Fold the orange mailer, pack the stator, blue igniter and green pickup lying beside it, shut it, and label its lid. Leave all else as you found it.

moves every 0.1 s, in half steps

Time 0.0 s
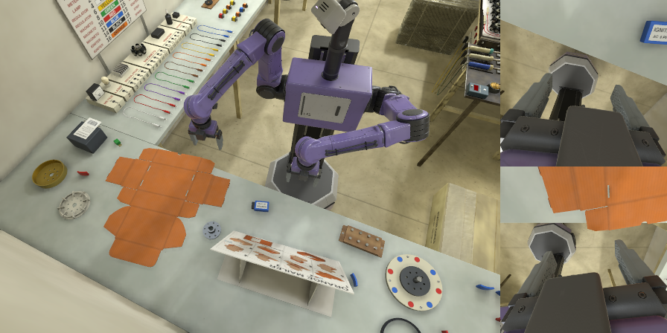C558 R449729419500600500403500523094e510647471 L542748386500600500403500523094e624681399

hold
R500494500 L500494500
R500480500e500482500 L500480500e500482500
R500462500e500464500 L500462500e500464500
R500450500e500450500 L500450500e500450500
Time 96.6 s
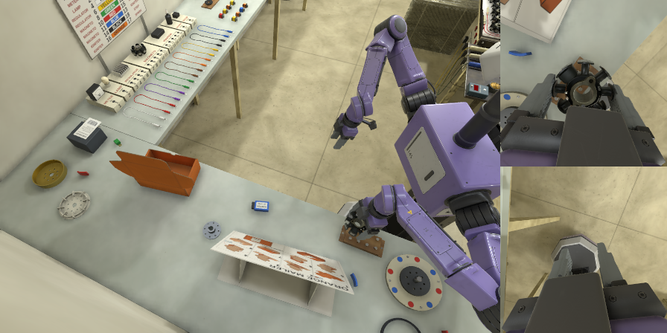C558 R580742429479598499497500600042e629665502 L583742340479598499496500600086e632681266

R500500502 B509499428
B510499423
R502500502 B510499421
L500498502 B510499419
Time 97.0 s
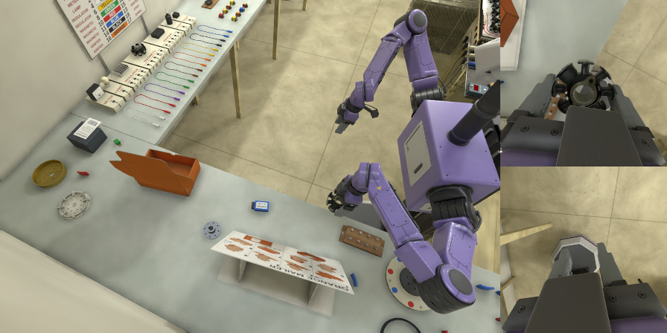C558 R588742450480598504519500598042e651665510 L570742362480598504518500598086e602681279

B510499419
B511499420
B510499423
B509499429
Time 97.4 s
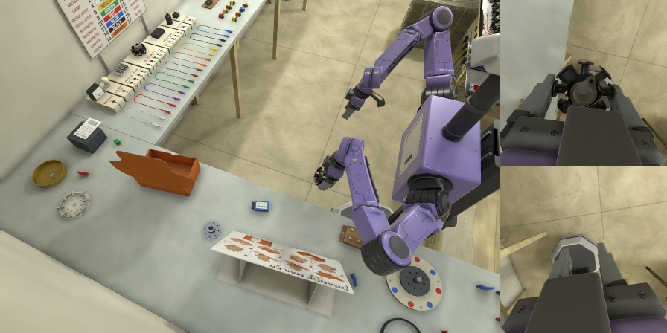C558 R600742470481598508541500591042e676665513 L563742389481598508541500591086e574681300

B508499436
B507499444
B506500453
L500498498 B505500464
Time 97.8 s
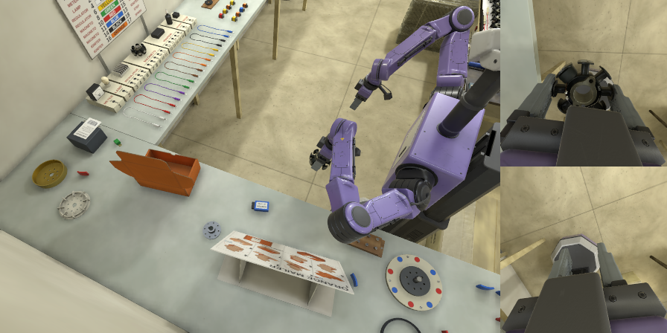C558 R612742482483598511556500583042e694665512 L561742408483598511556500583086e557681319

L500498496 B504500474
R498500498 B502500485
B502500495
B506500500
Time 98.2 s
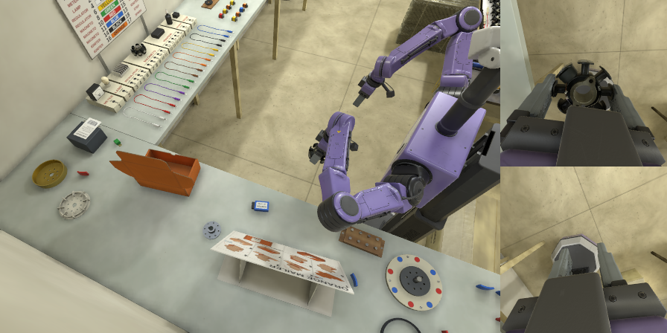C558 R615742485483598512560500580042e698665511 L561742414483598512560500580086e553681325

B515500500
B524500500
B532500500
B540500499
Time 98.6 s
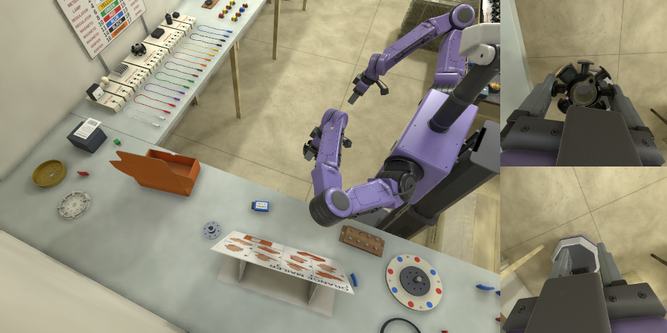C558 R609742490483598513560500580042e691665516 L554742419483598512560500580086e546681331

R498500500 B547500498
B554500498
B559500498
B564500498
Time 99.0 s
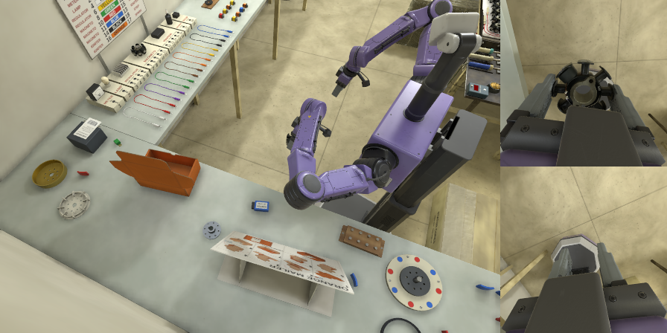C558 R591742504483598513561500579042e674665529 L537742433483598512560500580086e528681345

B567500497
L500498500 B570500497
B572499497
B574499497
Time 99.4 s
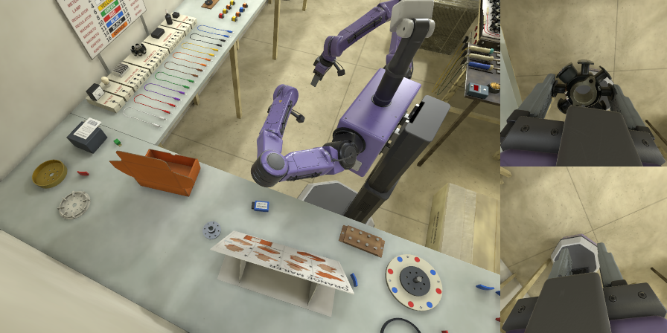C558 R569742522484598513562500579042e652665547 L513742452483598513561500579086e504681364

B573500498
B572500499
B569500498
B566500497
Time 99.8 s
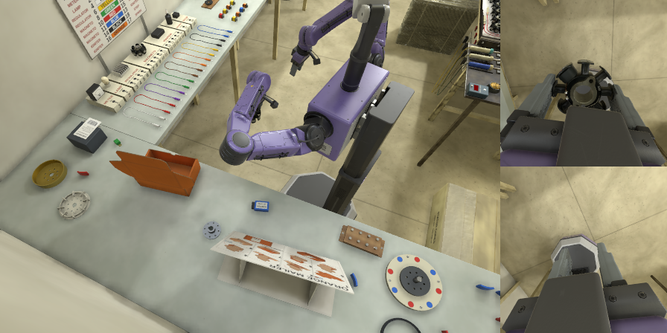C558 R545742541484598513562500578042e629665565 L489742471484598513562500579086e479681383

B561500498
B556500497
B550500498
B543500498
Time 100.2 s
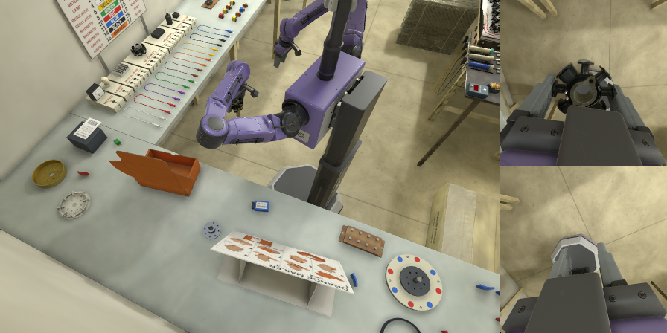C558 R527742557484598513562500578042e611665580 L470742487484598513562500578086e460681399

B536500498
B528500499
B519500499
B510500500
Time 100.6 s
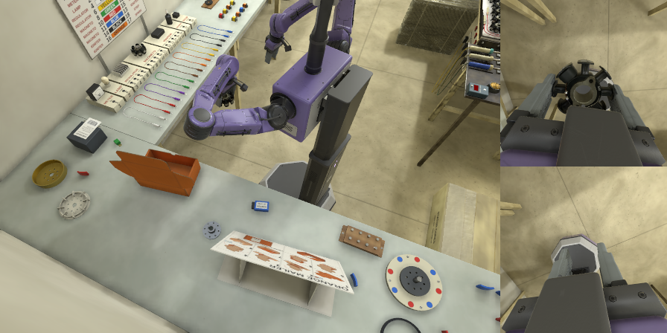C558 R517742565484598513563500578042e601665588 L461742495484598513562500578086e450681407

hold
hold
hold
hold
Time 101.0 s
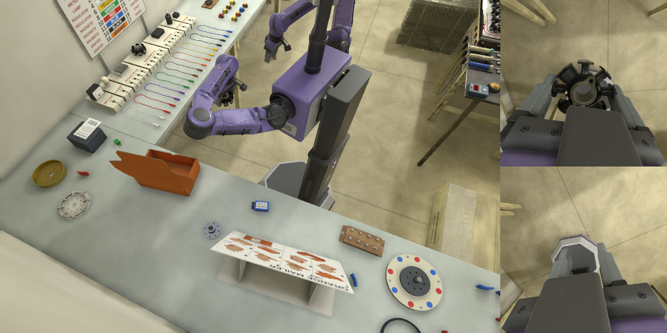C558 R517742565484598513563500578042e601665588 L461742495484598513562500578086e450681407

hold
hold
hold
hold
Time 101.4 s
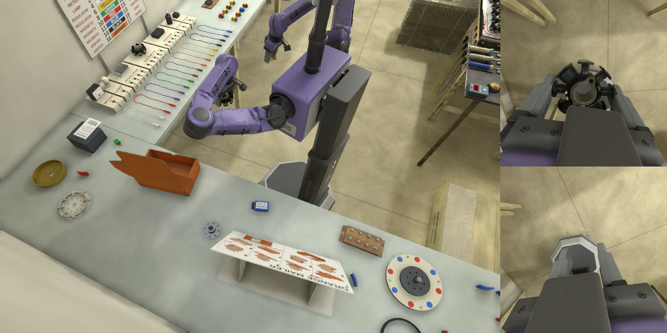C558 R517742565484598513563500578042e601665588 L460742495484598513562500578086e450681407

B501500501
B507500503
B515500506
B524500509
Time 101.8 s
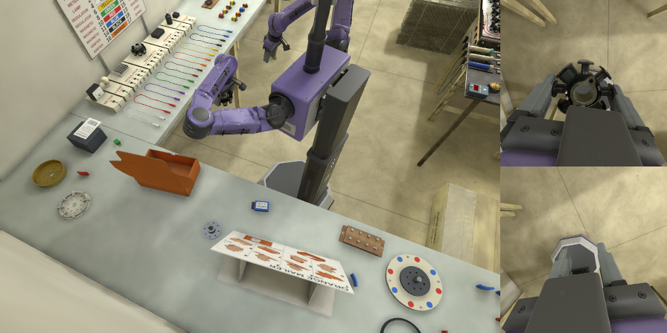C558 R515741566483598513562500578042e598665590 L459742496483598513562500579086e448681408

B532500513
B540501516
B547501519
B553501520
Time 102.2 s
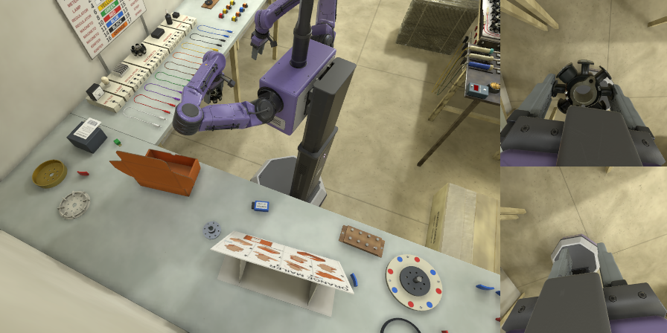C558 R498742574483598512559500581042e580665601 L445742501483598512558500581086e438681413

B558501522
B563502525
B567502526
B571502526
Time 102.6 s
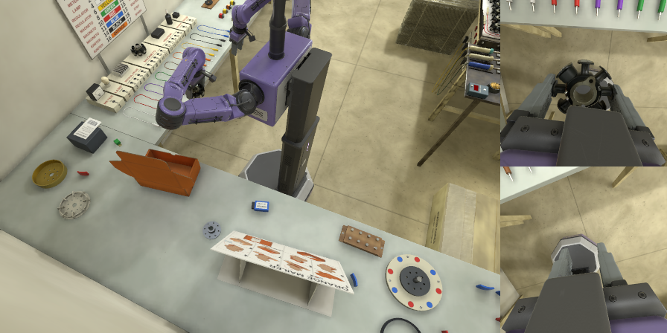C558 R469742584482598511553500585042e549665618 L422742508482598511552500585086e422681420

B572502526
B573502528
L500498498 B573502527
B572502527
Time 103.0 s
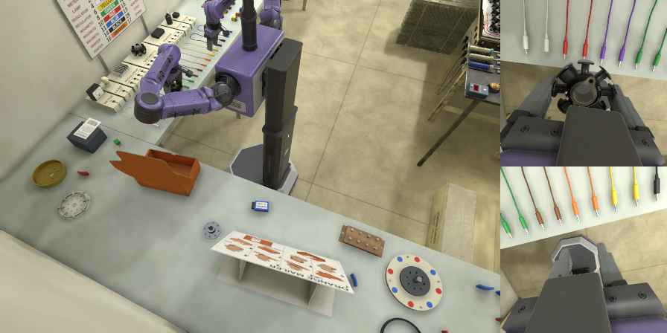C558 R435742594482598509546500589042e513665634 L394742515481598509545500589086e402681426

R500500498 B569502526
B566502525
B562501523
B557501521
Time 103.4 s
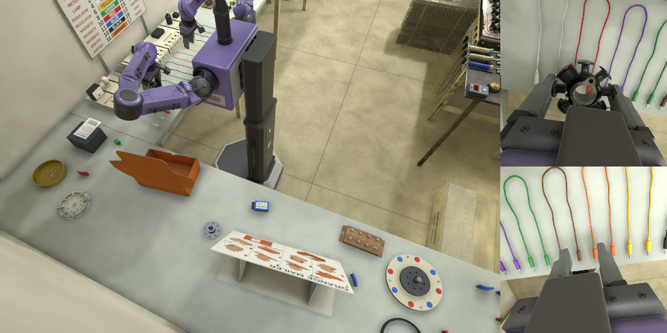C558 R403742601481598508539500592042e478665647 L368742519481598508538500592086e383681431

B551501520
B544501518
R504498500 L504496500 B537501514
B529501510
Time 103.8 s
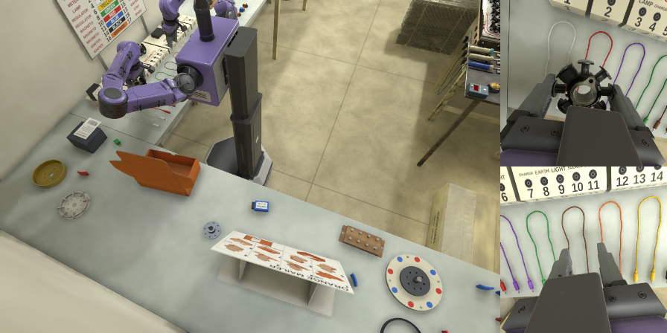C558 R381742604481598507534500594042e453665654 L351742520481598507533500594086e370681433

B521500507
B512500504
hold
B500500507
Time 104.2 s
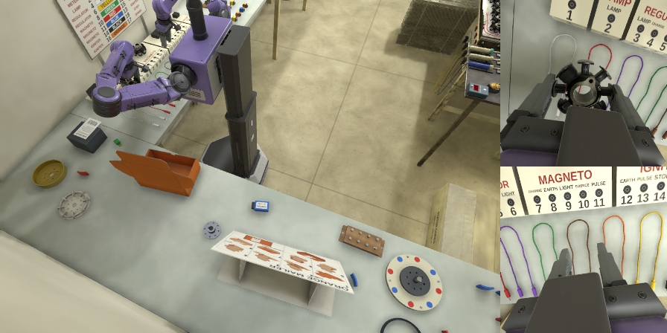C558 R375742605481598507533500595042e446665656 L345742521481598506532500595086e365681434

B499500513
B499500522
R498500498 L498500498 B498500529
R498500498 B498500536
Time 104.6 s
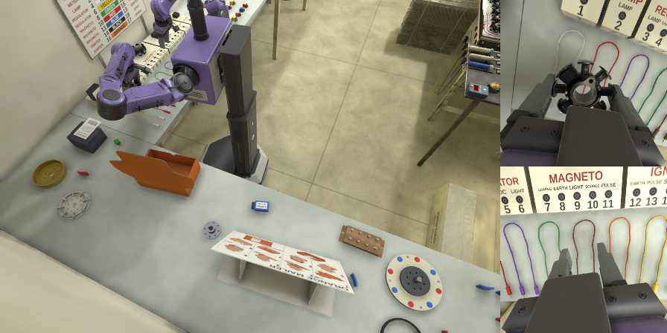C558 R372742601480598505527500596042e440665655 L347742515480598505527500596086e371681429

B497500543
B497500550
B496500556
R500500498 L502498498 B496500561
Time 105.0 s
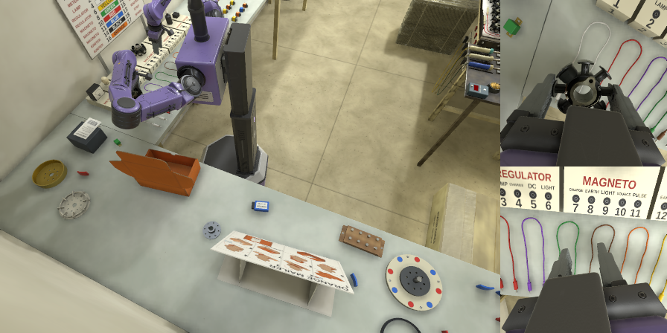C558 R364742589479598503514500599042e424665652 L352742500479598502513500599086e388681419

B496500566
B496500571
B496500576
B495500579
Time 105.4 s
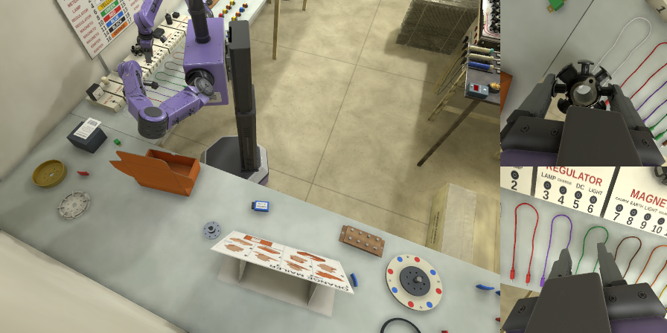C558 R356742569479598498493500600042e402665643 L362742480479598498493500600086e415681408

B495500582
B494500584
B494500587
B494500588
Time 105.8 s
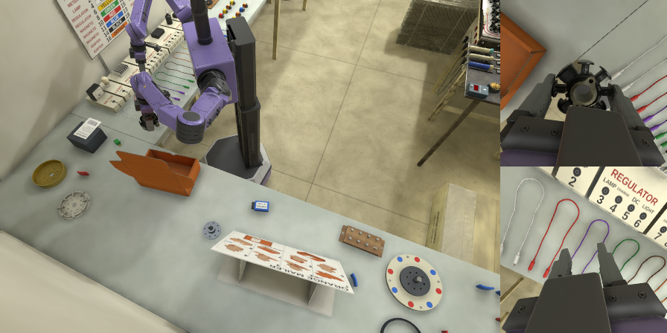C558 R353742545480598494469500595042e379665627 L380742459480598493469500595086e448681402

B495500588
B495500587
B495500585
B495500583
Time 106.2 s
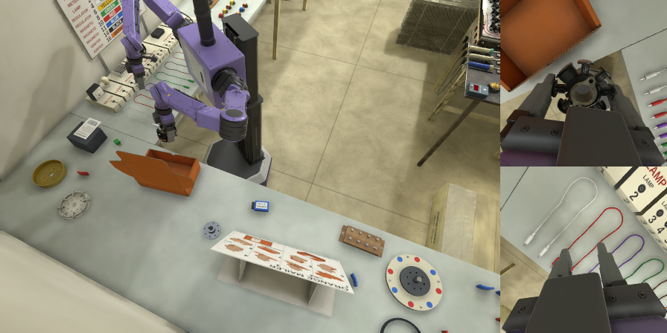C558 R355742519483598489446500584042e360665606 L403742443483598489446500584086e483681405

B495500581
B495500578
B495500573
B495500568
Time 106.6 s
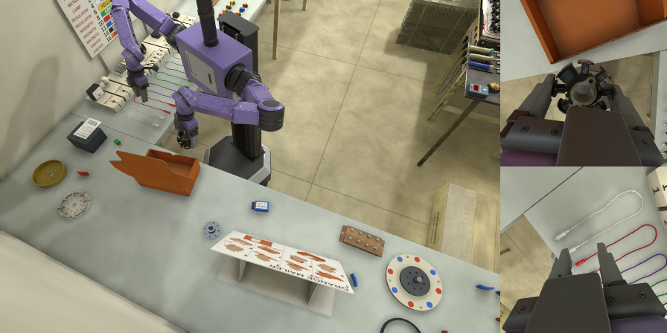C558 R363742497486598485429500570042e347665583 L426742434486598485428500570086e513681415

B496500563
B496500558
B496500551
B497500544
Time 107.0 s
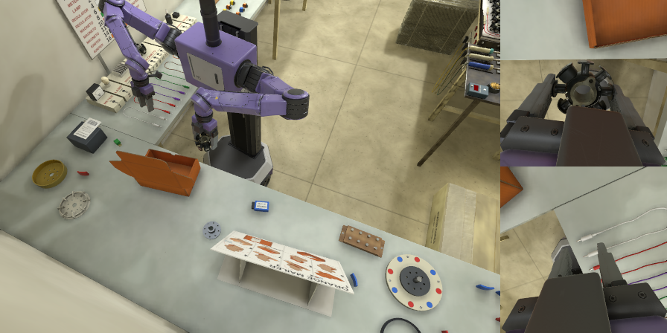C558 R372742482488598483418500557042e342665564 L445742431488598483417500556086e534681427

B498500537
R498500502 L498498500 B498500529
B498500521
B499500514
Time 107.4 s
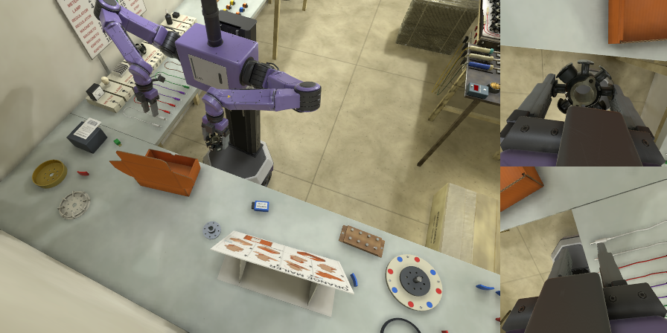C558 R377742475490598482413500549042e340665554 L455742431490598482413500548086e544681435

R498498502 L498496502 B500500507
hold
R498500500
hold
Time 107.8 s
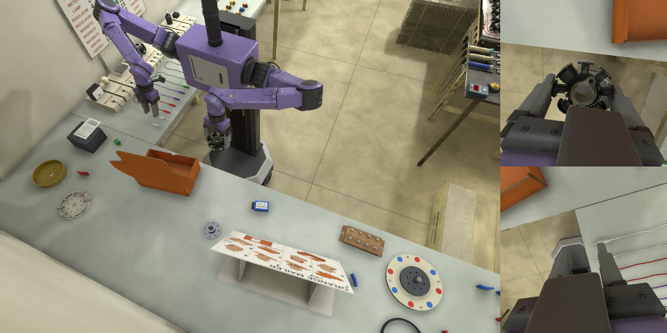C558 R378742474490598482412500548042e340665552 L456742431490598482412500547086e545681436

hold
hold
L449502488500494500500
L398506476500488500500
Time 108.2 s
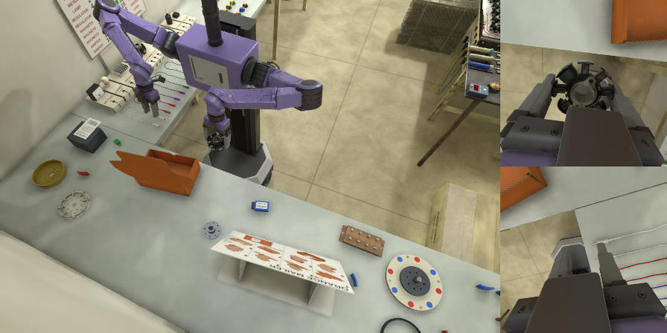C558 R378742474490598482412500548042e340665552 L455742430490598482411500547086e543680435

L357504467500484500500e346450457
L347502465498484502500e343468468
L347498467498484502500e346482479
L353498467498484502500e347492491
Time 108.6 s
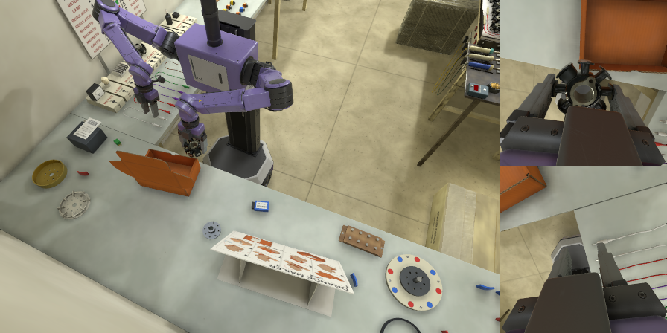C558 R377742474490598482412500548042e340665552 L429743424494598481407501537086e515672429

L353498467498484502500e350502503
L353504467498484504500e354516511
L355524469498486504500e359534515
L370542472498490502500
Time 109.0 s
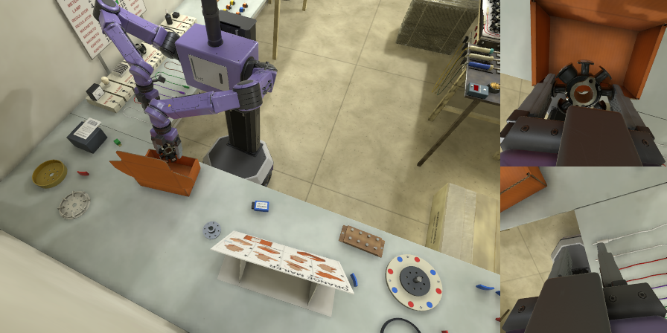C558 R378742474490598482412500548042e340665552 L403745418495598480404501528086e488675430

L414538482
L459520491
hold
L502496500500500502500
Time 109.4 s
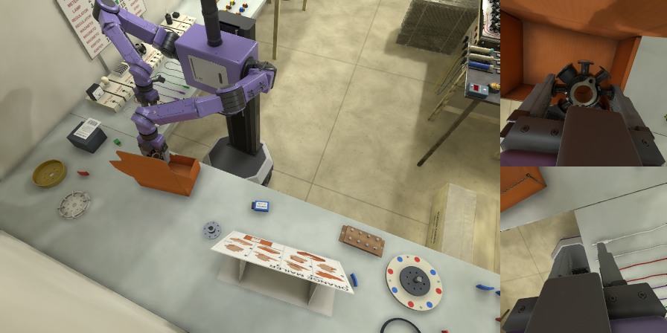C558 R378742474490598482412500548042e340665552 L392750416495598479403501526086e477680432

hold
L500502500
L502528498
L504554498
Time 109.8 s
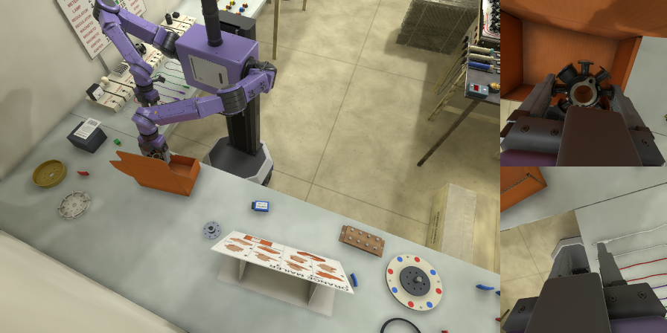C558 R378742474490598482412500548042e340665552 L392751416495598480403500526086e477680432

L506574500e495536488
L504580500e493540488
L502578500e493538490
L500570502e489536493
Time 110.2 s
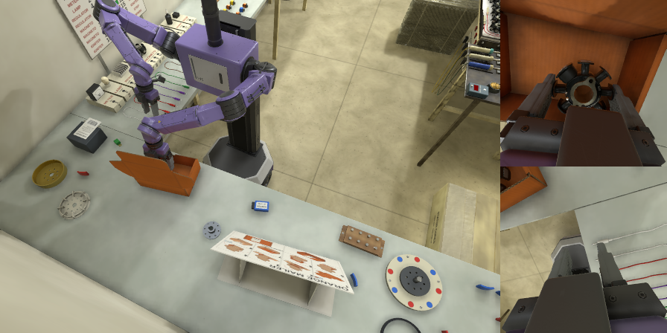C558 R378742474490598482412500548042e340665552 L393765416495598480403500526086e476687430

L500556502e492526497
L500540502e494524496
L500522500e498508500
L502510502500500500510e500502500
